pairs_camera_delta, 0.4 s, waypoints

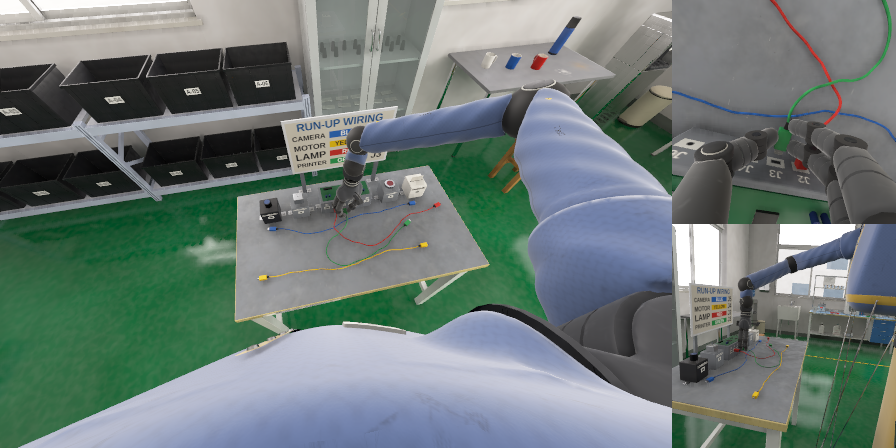R 44 -61 1010, -8 55 83, -89 33 -31, 11, tips 0 -19 176, 15 15 178, -15 15 178. Camera 883, 0 -53 -85

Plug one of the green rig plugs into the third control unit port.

position x=-3 y=-2 z=+0 rotation rx=-0.1 ry=+0.8 rz=+0.4 grip=-11 thumb thumb_x=+0 thumb_y=+4 thumb_z=-2 index index_x=+0 index_y=-3 index_z=-1 middle middle_x=+0 middle_y=-4 middle_z=-1
